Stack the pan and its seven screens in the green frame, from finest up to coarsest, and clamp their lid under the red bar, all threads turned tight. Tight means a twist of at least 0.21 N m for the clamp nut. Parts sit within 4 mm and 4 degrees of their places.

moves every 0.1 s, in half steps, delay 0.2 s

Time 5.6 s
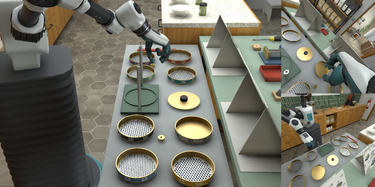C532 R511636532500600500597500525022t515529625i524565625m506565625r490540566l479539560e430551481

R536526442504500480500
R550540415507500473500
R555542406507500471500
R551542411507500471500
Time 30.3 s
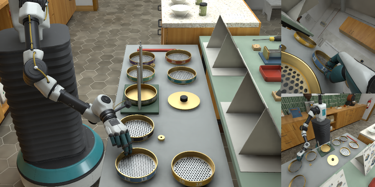C532 R480710485526582450537443426000t515539624i523555625m506554626r491541558l479541552e386655548

hold
hold
Rr500501499
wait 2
R498458502
R499426506500498500500
R505414534498492500500
R508432565498486500500
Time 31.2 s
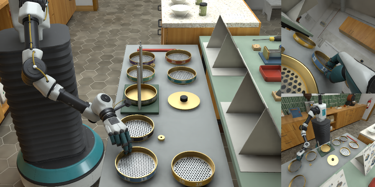C532 R480707485526583450537443426001t515539624i523555625m506554626r490542556l478542551e385654546

R512456597500478500500
R516474617500474500500
R516486625500472500500
R518490625500472500500
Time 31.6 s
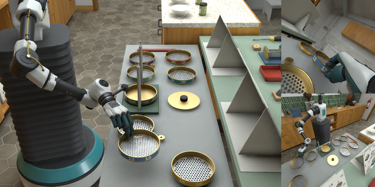C532 R482696499531583453545444431000t515539624i523555625m506554626r490542556l478542551e382638536

R518490625500470500500
R518490621500472498500
R513490589500480498500
R507492554500488498500
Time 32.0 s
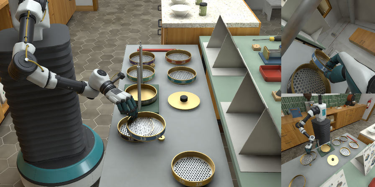C532 R486694523539583460558444441000t515539624i523555625m506554626r490542556l478542551e379642538

R502494522
hold
R500496502
R500496502498498498500
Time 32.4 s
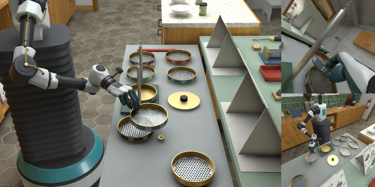C532 R488694533542583463562444445000t515539624i523555625m506554626r490542556l478542551e377649542

hold
hold
hold
hold
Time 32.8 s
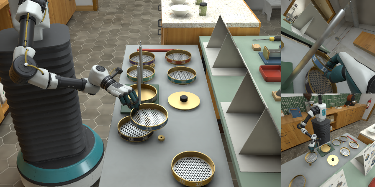C532 R488694533543582463562443446000t515539624i523555625m506554626r490542556l478542551e377649542

hold
R500498502
hold
hold
hold
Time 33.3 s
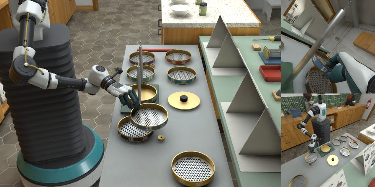C532 R488694533543582463562443446000t515539624i523555625m506554626r490542556l478542551e377649542

B500501499
B499509494
B498523485
B498538475
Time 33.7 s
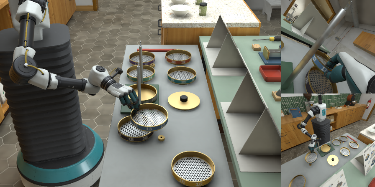C532 R488694533543582463562443446000t515539624i523555625m506554626r490542556l478542551e376649543

B497549467
B497554465
B497551466
B498542472
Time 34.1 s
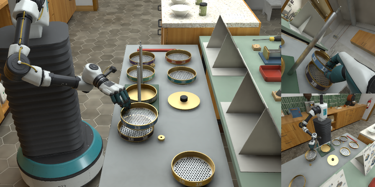C532 R476694538540582460558443442000t515539624i523555625m506554626r490542556l478542551e365649555

B498528481
B499511492
hold
hold
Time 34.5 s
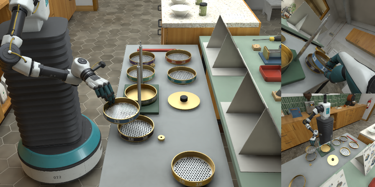C532 R460693547537582457553443438000t515539624i523555625m506554626r490542556l478542551e352649572

hold
hold
hold
hold
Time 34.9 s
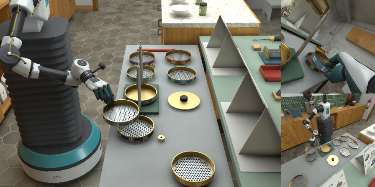C532 R460695545537583457553444437000t515539624i523555625m506554626r490542556l478542551e352649572

Rt502518493m500489493r500501499
hold
hold
hold
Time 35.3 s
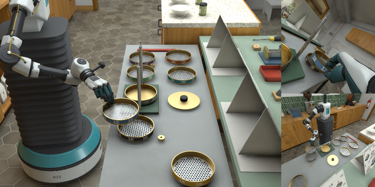C532 R460694546537582457553443437000t515539624i523555625m506554626r490542556l478542551e351649572

R483492546500490500500
R464490587500480500500
R453490615498474499500
R455490617498474499500
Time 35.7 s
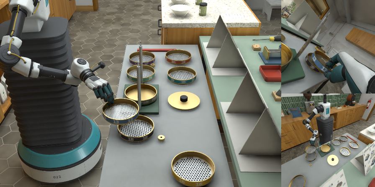C532 R459694548537582458554443438000t515539624i523555625m507554625r490543556l478542551e350648572

R472492618500474500500
R498492614500474500500
R540492601500476500500
R575492586500480500500
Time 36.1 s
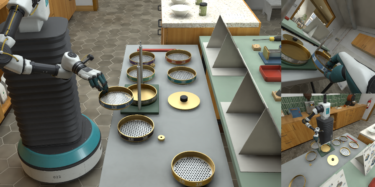C532 R451693570544582464564443449000t515539624i523555625m507554625r490543556l478542551e341649575

R604492567500484500500
R608494551500486498500
R583494533500490498500
R546494519
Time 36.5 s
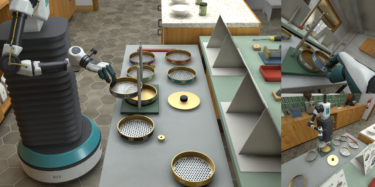C532 R463692587548583470571444457000t515539624i523555625m507554625r490543556l478542551e344670596

hold
hold
R499496502
R500496502500498498500
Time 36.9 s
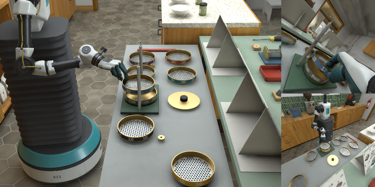C532 R474692591549583472572444460000t515539624i523555625m507554625r490543556l478542551e354677606

hold
hold
hold
R512512497496502484500
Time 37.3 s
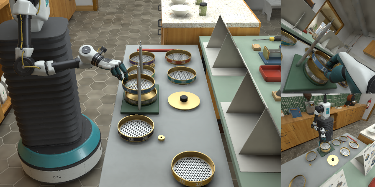C532 R475692591550582473572443461000t515539624i523555625m507554625r490543556l478542551e354677605

R522530497492502475500
R518542499493500479500t503518493i499491497m498489495
R507536504
R493520506
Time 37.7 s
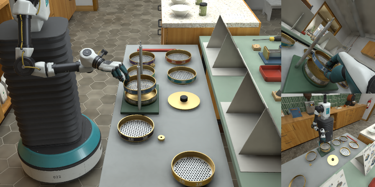C532 R476693590554579471569439461000t515539624i523555625m507554625r490543556l478542551e354677606

R487506507500500502500
R489498505504500507500
R497498503505500511500
R502498500508500515500
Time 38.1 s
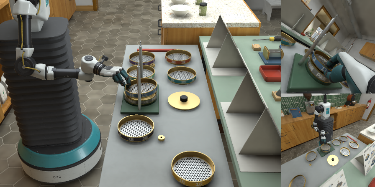C532 R477699591559575470565434463000t515540624i524555625m507554626r490543556l478542551e353678607

R504496501508500516500
R502496501506500515500
R501498504502500510500
R502498501
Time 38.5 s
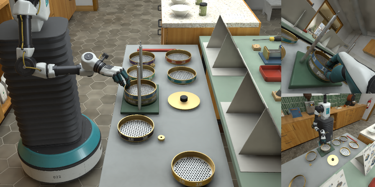C532 R477700591551582474571443459000t515539624i524555625m507554626r490543556l478542551e355678608

R504498499500500500500
hold
hold
hold
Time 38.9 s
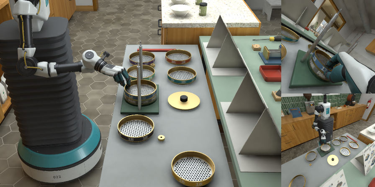C532 R477700591547584475574446459000t515539624i524554625m507554626r490543556l478542551e356678608

R500498502500500500500t502509497i499496498m499494497
R500496502t499500500i500499500m500499500
Rt500498500i500502500m500502500
Rt500496500i500504500m500504500
Rt500490500i501511500m500512499r500499502l500499501
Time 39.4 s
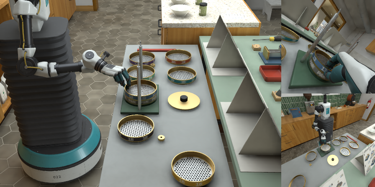C532 R477700591547585475574447459002t515538624i524555626m506554626r490543556l478542551e356678608

Rt500489500i500510500r500497503l500500503
Rt500494500i499506500m500507500r500498506l500499503
Ri499501500m500501500r500499504l501497504
Rt500501500l501498505
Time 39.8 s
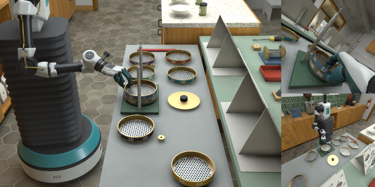C532 R477700591547584475574446459023t515528624i524565625m507565625r490541558l478541553e356678608

R500478502r500500502
R500446502r500500502
R502420522500492498500r500500502l500500502
R501418553500480498500r500500502
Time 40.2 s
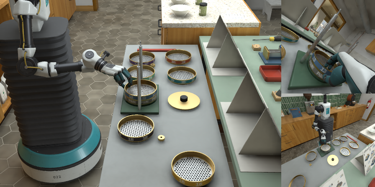C532 R477698591547584475574447459022t515528624i524565625m506565625r490540562l479539558e357678608

R505430585500470498500r500500502
R511444602500466500500r500500502
R526462609500464498500
R543480611500462498500
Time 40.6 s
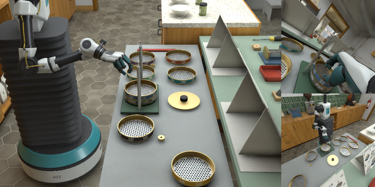C532 R478684602551584482578446469022t515528624i524565625m506565625r490540565l478539560e358679609

R559500605500462498500
R571514600500464500500
R575524592500466500500
R579526593500466498500
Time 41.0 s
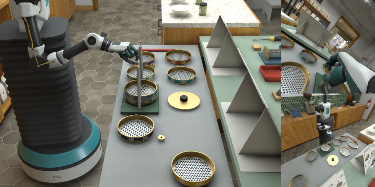C532 R487681623555583495583445490022t515528624i524565625m506565625r490540566l478539560e365684627

R577524592500466498500
R577524592500466498500
R576526590500468500500
R577528592500468500500
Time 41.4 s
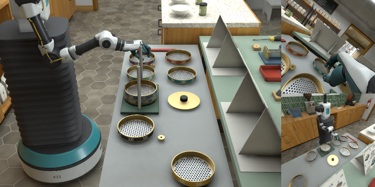C532 R502686642555583507583444509022t515528624i524565625m506565625r490540566l478539560e379683640

R576526590500466498500
R576526590501466498500
R578526590500468500500
R578526590500468500500
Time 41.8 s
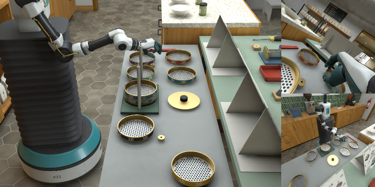C532 R516690658553583517579444525022t515528624i524565625m506565625r490540566l478539560e393678647

R565520576500472500500
R536512545500484500500
R513504519500492500500
R501502504
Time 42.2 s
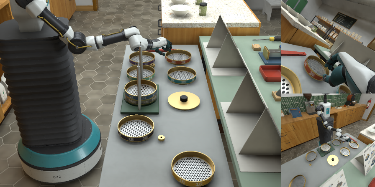C532 R531695675549583528572444541022t515528624i524565625m506565625r490540566l478539560e411668650

hold
hold
hold
hold
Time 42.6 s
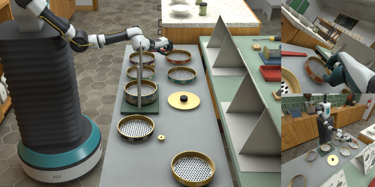C532 R533696678548582530570443543022t515528624i524565625m506565625r490540566l478539560e414665650

hold
R496496501
hold
R496498501
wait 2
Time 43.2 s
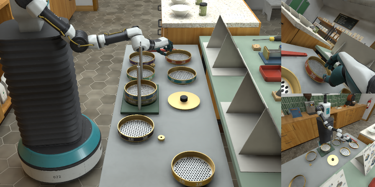C532 R533696678548583530570444543022t515528624i524565625m506565625r490540566l478539560e414665650

R508526508
R516556515
R514568515500502500500
R506554507
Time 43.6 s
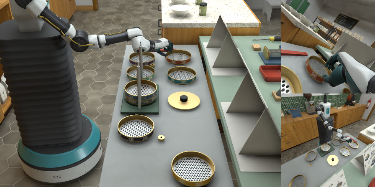C532 R534700678548583530570444543022t515528624i524565625m506565625r490540566l478539560e415665650

R500532502
R498514500
hold
hold
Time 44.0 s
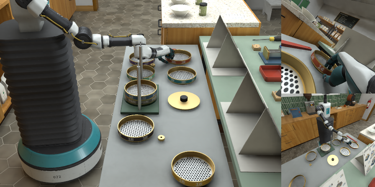C532 R535710680548582530571443543022t515529624i524565625m506565625r490540566l478539560e419660650

hold
Rt500504501i500495500m500495500
hold
Rt500504500i500494500m500495500
Rt500506500i500494500m500495500
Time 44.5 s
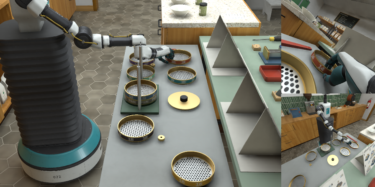C532 R535710680548583529571443543017t515531625i524563626m506563625r490540566l478539560e420660650

Rt500506500i500494500m500495500
Rt500500499i500494500m500494500
Ri500494500m500494500
Rt501506499i499497499m500498499
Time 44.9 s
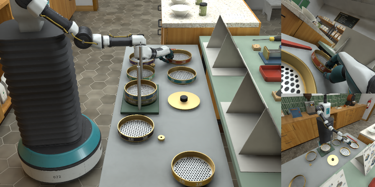C532 R535710680548583529571444543006t515536625i524556626m507557626r490540566l478539560e420660650

Rt502516496i498495497m499497497r500500498l500500498
Rt502523493i498493496m499495496r500500497l501500497
Rt502522492i498491496m499492496
Rt502519492m499490495r500500497l501501497
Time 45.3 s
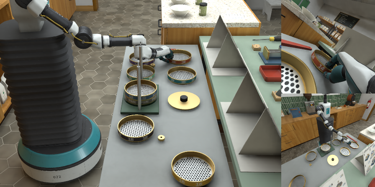C532 R535711680548583529571444543002t515538624i523554625m506555625r490540565l478539559e420660650

Ri498490496r500500497
Rt503518493l501500498
Rr500500497l500500498
hold
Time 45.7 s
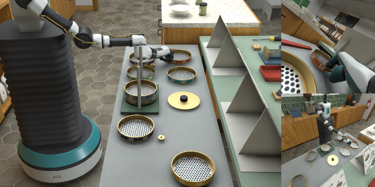C532 R535711680548583529571444543000t514539624i524553625m505555625r490540561l479540555e420660650

Rr500501497l500500498
hold
R497492503l500501498
Rr499501499
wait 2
R496460501r500501499l500501499
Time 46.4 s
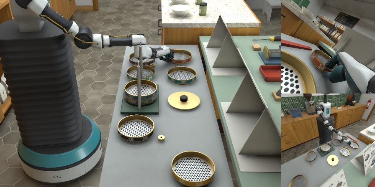C532 R535710680548583529571444543000t514539624i524553625m505555625r490541557l479540552e420660650

R495428495
R481412476500506498500
R463428450500514498500
R445452423500522500500
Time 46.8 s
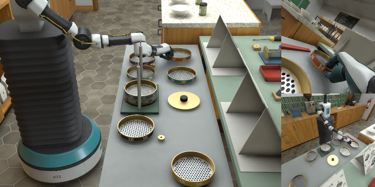C532 R535707680548583529571444543000t514539624i524553625m505555625r490542556l478541551e418662651

R440468410502526500500
R451484428502522500500
R468490454500514498500
R487494483
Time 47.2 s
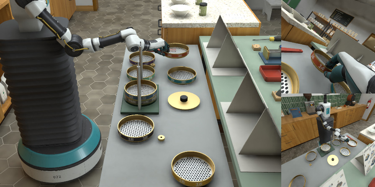C532 R527694666551583523576444534000t514539624i524553625m505555625r490543556l478542551e405672648

hold
hold
hold
hold
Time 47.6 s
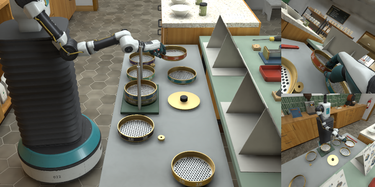C532 R523693660553583519577444529000t514539624i524553625m505555625r490543556l478542551e400675646

R496494501501500498500
hold
B495495500
B486488500
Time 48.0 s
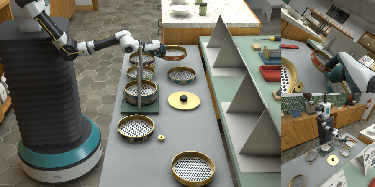C532 R523693660553583520577444529000t514539624i524553625m505555625r490543556l478542551e400675646

B477480500
B473475500
B472474500
B476478500
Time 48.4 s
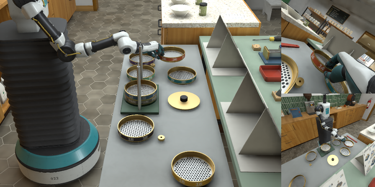C532 R519694656553583520577444529000t514539624i524553625m505555625r490543556l478542551e395675641

R506500507 B483485500
hold
hold
Rt502518493m500489494r500501500
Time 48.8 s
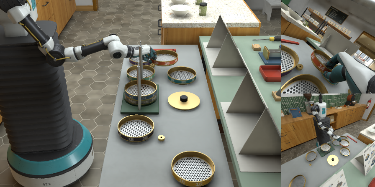C532 R509693644553582520577443529000t514539624i524553625m505555625r490543556l478542551e387675631

hold
hold
hold
hold
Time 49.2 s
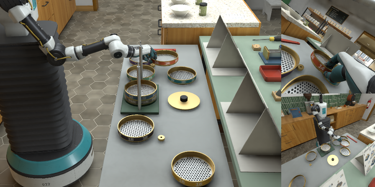C532 R510694646553583520577444529000t514539624i524553625m506555625r490543556l478542551e387675631

hold
hold
hold
hold
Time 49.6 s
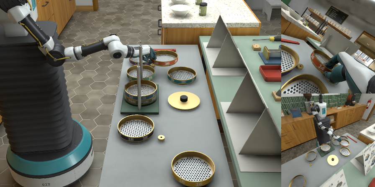C532 R509693645553582520577443529000t514539624i524553625m506555625r490543556l478542551e387675631

R498448500
R498400500
R498366500
R496368501
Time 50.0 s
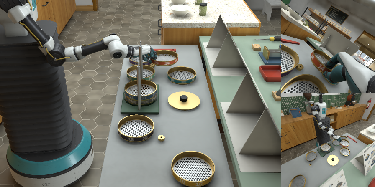C532 R509692645553583520577444529000t514539624i524553625m506555625r490543556l478542551e387675631

R498372500
R500370500
R495370497
R489372488500502500500
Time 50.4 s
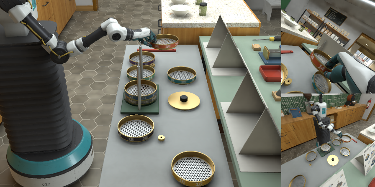C532 R509667645553582520577443529000t514539624i524552625m506555625r490543556l478542551e393671632

R475384465500510500500
R460406440501516498500
R444438417501524498500
R437468405500526500500t504518493
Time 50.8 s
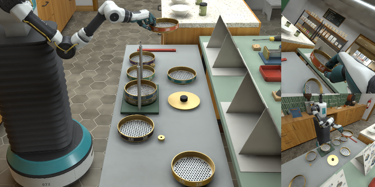C532 R508643642553583519578444527000t514539624i524552625m506555625r490543556l478542551e401665632

R433486399500528500500
R433494397500528500500
R431496398500530498500
R431498398500530500500
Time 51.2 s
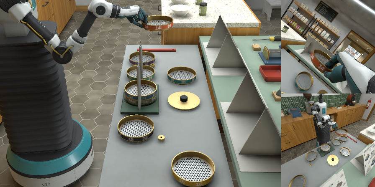C532 R496635624556582510581443514000t514539624i524552625m506555625r490543556l478542551e397668619

R433500399500528500500
R435506399500528500500
R439528406498526499500
R447554423500524498500
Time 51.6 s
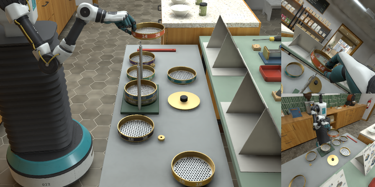C532 R484636603557582499582443497000t514539624i524553625m506555625r490543556l478542551e385670596

R463586452500516500500
R480606476500508500500
R492620494
R498622500
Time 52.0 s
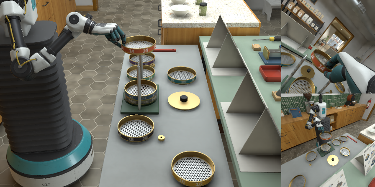C532 R473646586556582490581443485000t514539624i524553625m506555625r490543556l478542551e363663571

R499622502
R499616502
R498596500
R499566502
